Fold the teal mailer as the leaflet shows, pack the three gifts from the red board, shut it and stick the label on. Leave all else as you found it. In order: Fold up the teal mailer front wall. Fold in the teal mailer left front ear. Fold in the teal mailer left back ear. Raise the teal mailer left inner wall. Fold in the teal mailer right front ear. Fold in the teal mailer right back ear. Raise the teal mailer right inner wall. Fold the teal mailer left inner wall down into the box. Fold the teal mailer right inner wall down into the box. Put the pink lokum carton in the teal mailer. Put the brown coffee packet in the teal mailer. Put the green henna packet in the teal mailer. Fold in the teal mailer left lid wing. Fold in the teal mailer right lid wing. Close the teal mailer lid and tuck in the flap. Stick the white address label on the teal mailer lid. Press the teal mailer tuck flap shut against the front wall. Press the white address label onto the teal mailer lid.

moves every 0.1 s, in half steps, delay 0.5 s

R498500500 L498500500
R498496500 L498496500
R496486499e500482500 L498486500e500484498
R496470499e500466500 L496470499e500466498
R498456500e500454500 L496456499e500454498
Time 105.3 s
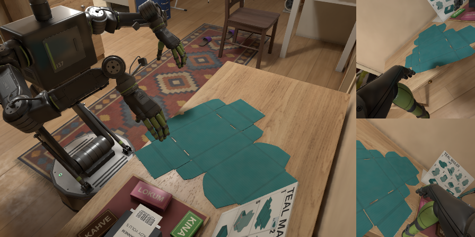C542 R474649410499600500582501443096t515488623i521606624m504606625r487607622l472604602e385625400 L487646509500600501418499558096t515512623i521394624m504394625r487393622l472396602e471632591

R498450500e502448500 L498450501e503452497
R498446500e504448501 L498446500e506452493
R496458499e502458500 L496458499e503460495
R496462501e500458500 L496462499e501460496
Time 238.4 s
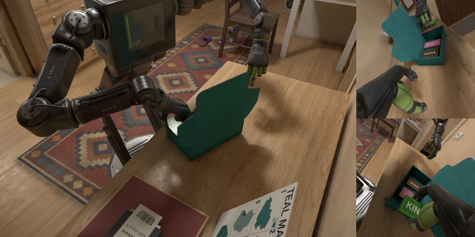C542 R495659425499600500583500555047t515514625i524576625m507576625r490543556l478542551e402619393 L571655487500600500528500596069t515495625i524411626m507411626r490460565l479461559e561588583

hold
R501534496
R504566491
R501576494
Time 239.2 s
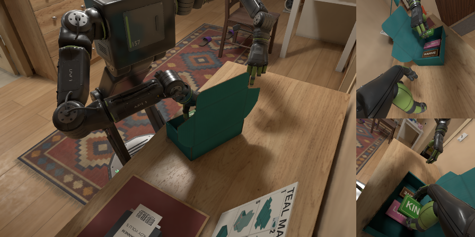C542 R511663433500600500582500557047t516514624i524576625m507576625r490543556l478542551e421624394 L571655487500600499528501596069t515495625i524411626m507411626r490460565l479461559e561588584

hold
hold
R496500501
hold
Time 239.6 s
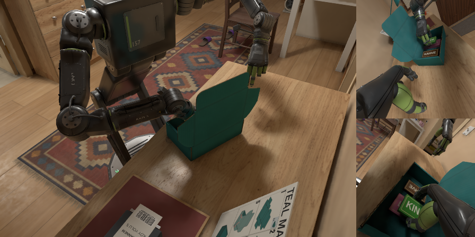C542 R512677432500600500582500557047t516514624i524576625m507576625r490543556l478542551e419630398 L571655487500600500528501596069t515495625i524411626m507411626r490460565l479461559e561588584

hold
R497504503 L505494466497482518500t500491500i500509500m500510500
R497508503 L511490433495464536500t500494500i500502500m500504500
R498510501 L515488417493456542500t500499499i500501499m500503499
R496510499 L515490419493456542500t500498499i500503499m500504499
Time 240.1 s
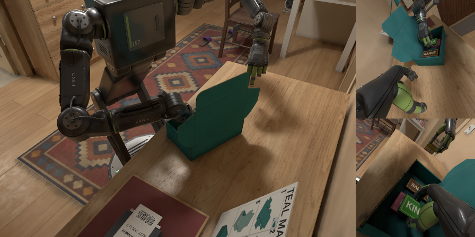C542 R512680432500600500582500557047t516514624i524576625m507576625r490543556l478542551e419631398 L571655487500600499528501596069t515495625i524411626m507411626r490460565l479461559e561588584

L512492422493458542500t500497500i500503500m500505500
L511492424492456541500t500495500i500505500
L514494427492456539500t500487499i499507500m500505499r500499499l500500499
L516500428494458540500t500499500i500502500m500501500r500499501l501500500
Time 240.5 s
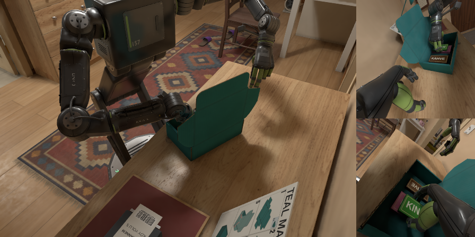C542 R512681433500600500582500557047t516514624i524575625m507575625r490543556l478542551e419631399 L572653478483599496510506599058t515489625i524416626m507416626r490460565l479461559e564590579

L524506430493456542500m500499500
L529510435494458538500r500500501l500500501
L513510439495472526500e518520428
L489506446497488512500e516516430
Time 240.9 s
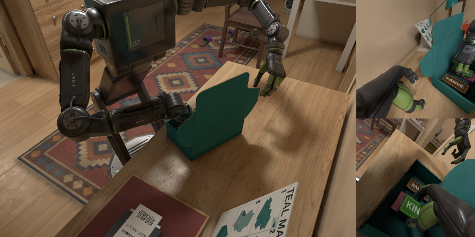C542 R512681433500600500582500557047t516514624i524575625m507575625r490543556l478542551e419631399 L575651460457588481475509597052t515486624i524419625m506421625r490460565l479461559e570595568

L470500457
Rt499512499i499495500 L458500471
L468500488
hold
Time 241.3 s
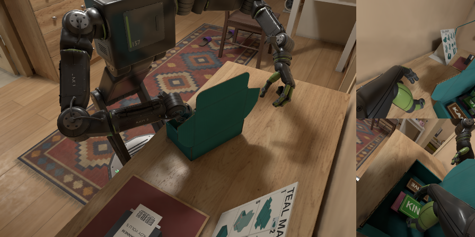C542 R512681433500600500582500557047t516514624i524575625m507575625r490543556l478542551e419631399 L580652444442572463446501584050t515486624i524421625m507421625r490460566l479461560e573600559

L496500501500498500500
L498500501
hold
hold
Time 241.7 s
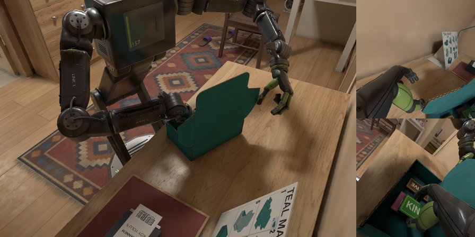C542 R512681432500600500582500557047t516514624i524576625m507575625r490543556l478542551e419631399 L574652436441570460444500583051t515486624i524421625m507420625r490460566l478461560e575601551

hold
hold
L494500500
hold
hold
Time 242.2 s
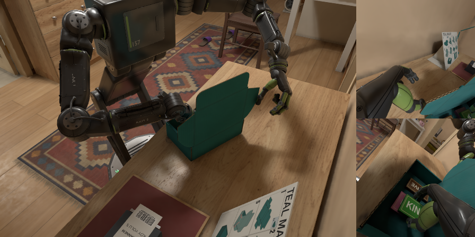C542 R512681432500600500582500557047t515514624i524576626m507575625r490543556l478542551e419631399 L574652436441570460443500582051t515486624i524421625m507420625r490460566l478461560e576600551

hold
L485500519
L477500535502500500500
L469504542t499500500
L464506536
L458506528
L453506523t500502500
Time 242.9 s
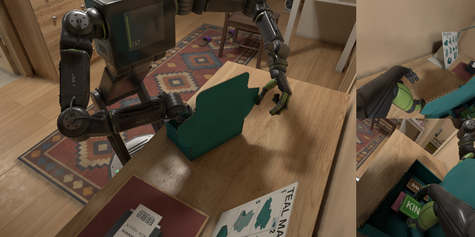C542 R512681432500600500582500557047t515514624i524576626m507575625r490543556l478542551e419631399 L574652436441570460443500582050t515486624i524421625m507420625r490460566l478461560e576600551

L449502512
L450494502t501504500
Ri500495499m499496500 L453484492t502506500
L455478482t504506501e514496462
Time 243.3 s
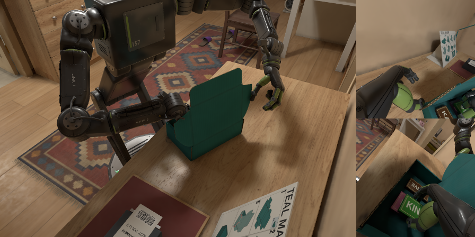C542 R512681433500600500582500557047t515513624i524575626m507575625r490543556l478542551e419631399 L569653443441570460443499582049t515484624i524421625m507420625r490460566l478461560e574599558

L459474475t504506501
L467472469t505504501
L472476466t505502500
L475478467t503496500i500503500m500503500
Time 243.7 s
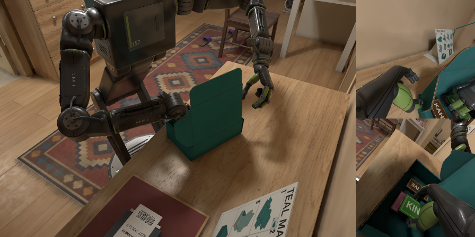C542 R512681433500600500582500557047t515513624i524575626m507575625r490543556l478542551e419631399 L560653446441570460443499582047t512482624i524421625m507420625r490460566l478461560e573597561

L483484477t502495500
L490494489t501495500i500505500m500505500
Lt501499500i500501500m499500500
L494500499t502493499i500503499m500502499r500500499l501500499
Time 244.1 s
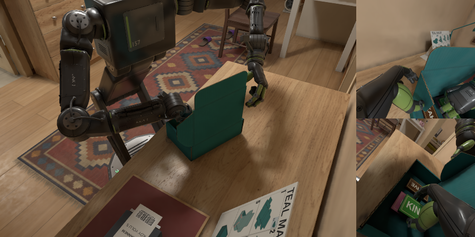C542 R512681433500600500582500557047t515514624i524576625m506575625r490543556l478542551e419631399 L553647441441571460444499583053t513488625i524421625m507420625r490460566l478461560e574596557

L495500497r500500498l501500498
Lt502492500i500503500m500503500r500500497l500500497
L495500497t502494500i500503500m500503500
L495498497t502494500m500503500
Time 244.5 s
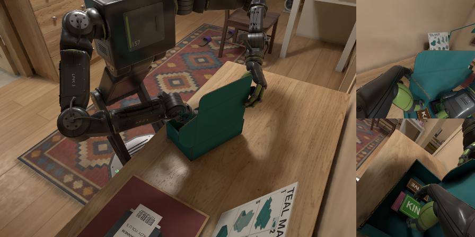C542 R512681432500600500582500557047t515514624i524576625m506575625r490543556l478542551e419631399 L551644436441571461444499583048t513486625i524424626m506424625r490460566l478461560e576596553

Lt502494499i500504500m500504500
L492500498t502494499i500504500
L492500498t502493499i500505500m500503500
L493500496t501492499i499505499m500503499r500499499
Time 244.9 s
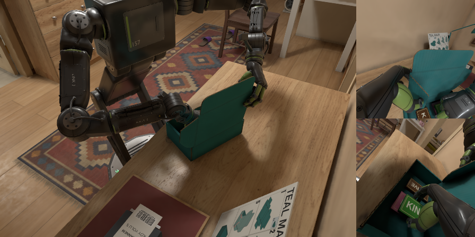C542 R512681432500600500582500557047t515514624i524576625m506575625r490543556l478542551e419631399 L551644436441570460444499583041t513482624i524426625m506426624r490460564l479461558e576596552

Lt501491499i499505499m500504499r500499498l501499499
L492498498t501490498i499506499m500504499
L492498498t501490498i500506499m500504499l500499498
Lt501490498i500506499m500505499r500500499
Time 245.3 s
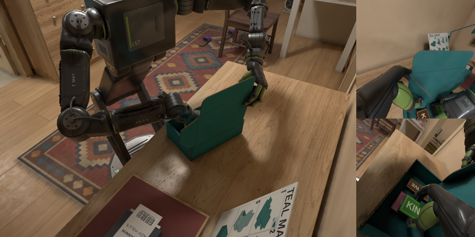C542 R512681432500600500582500557047t515514624i524576625m506575625r490543556l478542551e419631399 L551643435441570460443499582035t514479624i524429625m506429625r490460563l478461557e576596552

L494500499t502490498i500506499m500505499r500500499
Lt502490498i500507499m500505499
Lt501489497i500507498m500506499
Lt501489497i499508498m500506499r500500499
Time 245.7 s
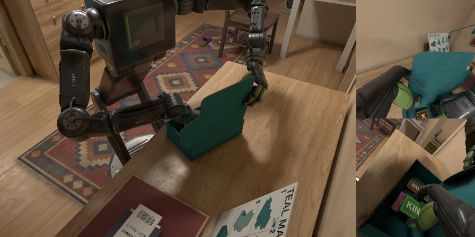C542 R512681432500600500582500557047t515514624i524576625m506575625r490543556l478542551e419631399 L551643435441570460443499582027t514474624i523432625m506433624r490459562l479460556e576596551

Lt501488497i499508498m500506499l501500499
Lt501489497i499508498m500506498
Lt501488496i499508498m499506498
Lt500488496i499508498m499507498r499499499
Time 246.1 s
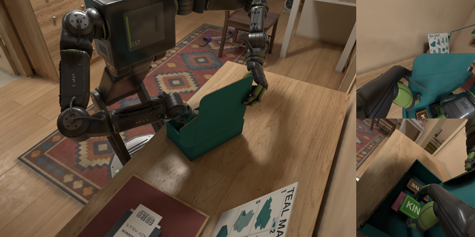C542 R512681432500600500582500557047t515514624i524576625m506575625r490543556l478542551e419631399 L551643434441570460443499582017t514469623i523437625m506437623r490459560l478460555e576596551

Lt500487496i499507498
Lt500493498i500504499m500503499
Lt500499500i500500499m501499500r501501500
L493502504t500502500i500497500m501497500
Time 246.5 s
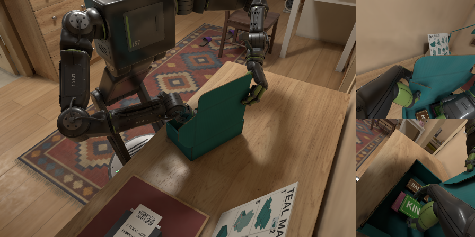C542 R512681432500600500582500557047t515514624i524576625m506576625r490543556l478542551e419631399 L551643434441570460443499582006t515463622i523442624m506442623r490459560l479460554e576596551

Lt500504500i500495500m500495500
L491502504t500511500i500489500m500489500r500500502l500500501
L491502504t501516501i500485501m500484501r499500502l500500503
L498502508t501516501i500488501m500488501
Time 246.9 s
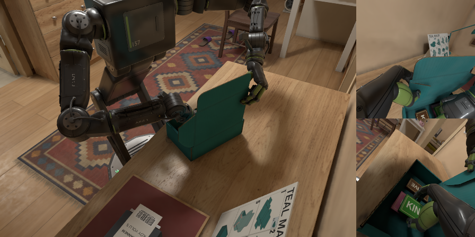C542 R512681432500600500582500557047t515514624i524576625m506576625r490543556l478542551e419631399 L551643434441570460443499582003t515462622i523444624m506444623r490458559l479460554e576596551

L510500517t502525500i500484501m500484501r500500502l500500503
L521500524t502523500m500489501r500500502
L524498527t501518499r500500502
L525498525t500501500r500500502l500500501
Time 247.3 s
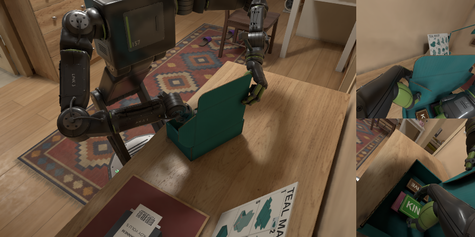C542 R512681432500600500582500557047t515514624i524576625m506575625r490543556l478542551e419631399 L551642435441570460443499582020t514470623i523435624m506435623r491459560l479460554e576596551

L525498525t499492501i501499500m500499500r500500502
L517498521r500500502l500501501
L507500512
Lt500498500
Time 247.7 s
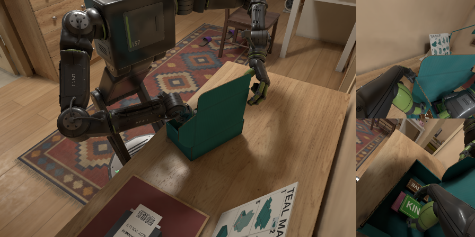C542 R512681432500600500582500557047t515514624i524576625m506576625r490543556l478542551e419631399 L554642439441570460443499582065t516497623i523418625m506417625r490459563l478460558e575595555

Ll501500501
hold
hold
Rt499510499 L492510539t500495500i500505500m500505500
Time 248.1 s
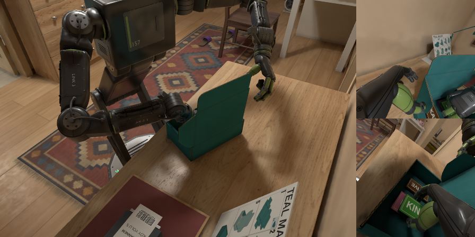C542 R512681432500600500582500557047t515514624i524576625m506575625r490543556l478542551e419631399 L560642443441570460443499582061t515492624i524416625m506416625r490459565l478460559e574594560

Rt500504500i500498500m500499500 L488518578500502498500t500488500i500512500m500512500
Rt500499500i500501500m500501500 L488518588502510490500t500488500i500512500m500512500
R495508503t500497500i500503500m500503500 L489514576503520480500t500489500i500506500m500507500
R496498501t500497500i500504500m500504500 L491514560505530470500t500493499i499503499m500503499l500500499
R496480501t501500500i500501500m500502501 L495514552507536463500t500499500i500503500m500503500l500501500
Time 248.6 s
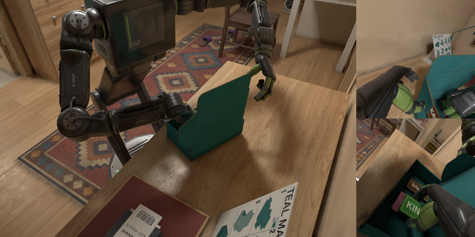C542 R512681432500600500582499557047t515514624i524576625m506576625r490543556l478542551e419631399 L560642444441570460444499583060t515491624i524416625m506416625r490459566l479461560e573594561

R496444501t500502500i500501500m500502500r500499501l500500501 L500512548506540460500t500497500i500503500m500503500
R493414502t500503500r500498504l500499503 L508514548506542462500t501485497i499508499m500508498r500500498l500500498
R486406498t500503500r500497505l501497504 L515516545506540462500t500496500i500502500m500502500r500501500l500499500
R471414493r500499506l500499504 L522516543506540460500t500503501i500499501m500499501
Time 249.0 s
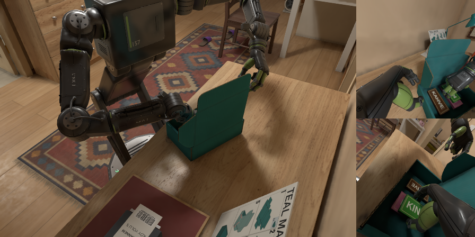C542 R512681433500600500582500557051t515511624i524578625m506577625r490543556l478542551e419631399 L559645462445577467452503588035t515478624i524428625m506428625r490459566l479461560e567592574

R443444479l500499503 L523518541506540460500l500500501
R417476468502504500500r500500502l500500502 L525518539506540460500r500500501
R404496463508520500500r500500502l501500502e397480498 L525518539506540460500i500499500m500499500
R401502460515536500500r500500502 L523518539505538464500
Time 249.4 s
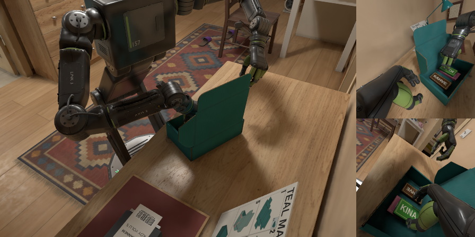C542 R511667432500600500582500557052t515512624i524579625m506579625r490541558l478541552e420627396 L561649472461591485481508598020t516469623i523434624m506434624r490459565l479461559e564590579

R403504459516544500500r500500502l500500502 L512512526504524478500
R406504457518546501500r500500502l500500502
R415500443518546501500 L500502502500502498500
R428496428516546500500
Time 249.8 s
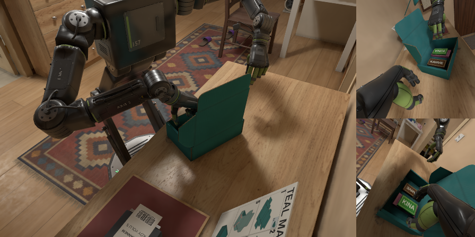C542 R499657427500600501584499554051t515514624i524579625m506580625r490541563l478539556e409620393 L567653481487599497513505599029t515475625i524431626m506431625r490460566l478461559e563590581

R441494417516546500500
R451492411518546501500
R453492408518546501500
R453490410516546500500
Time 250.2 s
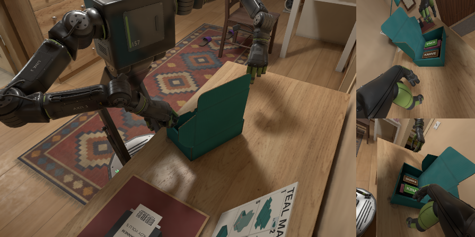C542 R479657418503599514597494524051t515514624i524579625m506580625r490540565l478539559e380613397 L570654486500600500528500596030t515475625i524431626m506431625r490460566l478461559e562589583

R453490410516546500500
R453490410517546498500
R454490412517544498500
R455492416516542500500
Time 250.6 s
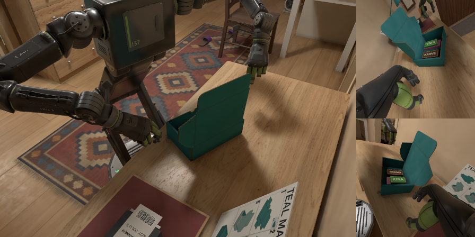C542 R467655400509596525599493489051t515514624i524579625m506580625r490541566l478539559e364602405 L571655486500600500528500596030t515475625i524431626m506431625r490460566l478461559e562589582

R471496451510526501500
R487500484
hold
hold
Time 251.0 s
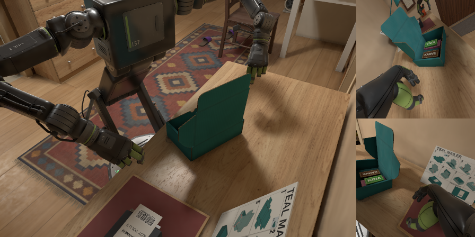C542 R458652380520593532589497455051t515514624i524579625m506580625r490541566l478539559e358594409 L570654485500600500528500596030t515475625i524431626m506431625r490460566l478461559e562589582

hold
hold
L499502504
hold
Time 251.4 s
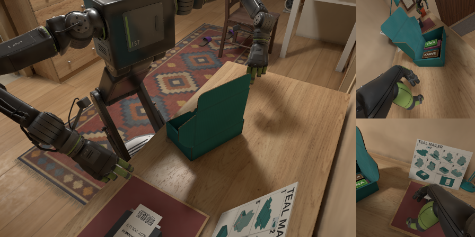C542 R454651371525591534581500441051t515514624i524579625m506580625r490541566l478539559e356593410 L570654485500600500528500596030t515475625i524431626m506431625r490460566l478461559e562589582

hold
L499502504
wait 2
B498503500
B492512501
B484526501
B476538502
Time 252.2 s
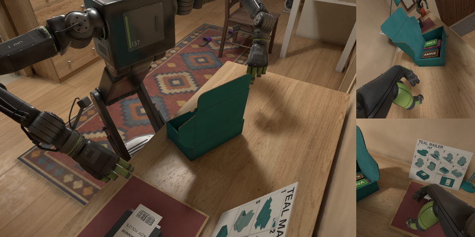C542 R454651371525591534581500441051t515514624i524579625m506580625r490541566l478539559e356593410 L571655486500600500528500596030t515475625i524431626m506431625r490460566l478461559e562589582

B471545502
B469548503
B470546502
B475539502
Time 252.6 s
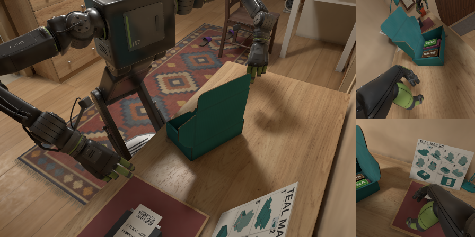C542 R455652374525590535581500442051t515514624i524579625m506580625r490541566l478539559e357593412 L571654488500600501528499596030t515475625i524431626m506431625r490460566l478461559e562589585

B482528501
R494506492 B490515501
hold
hold
